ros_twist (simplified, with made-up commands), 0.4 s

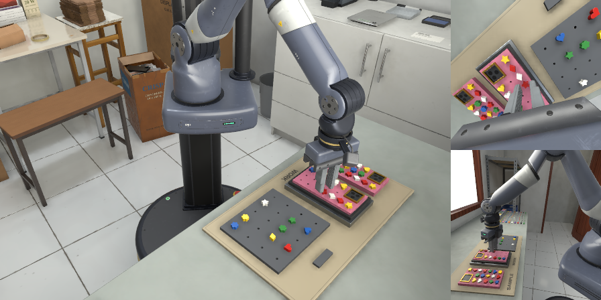R 471 286 883, 0 0 -100, 36 -93 0, 19. Base. Camera 1116 5 1470, -80 6 -59, 8 100 -1

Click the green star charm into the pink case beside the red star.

twist: {linear: {x: 0.097, y: -0.128, z: 0.010}, angular: {x: -0.01, y: -0.02, z: 0.17}}
gripper: {position: 0.022}
cmd_vel: {linear: {x: 0.000, y: 0.000}, angular: {z: 0.000}}
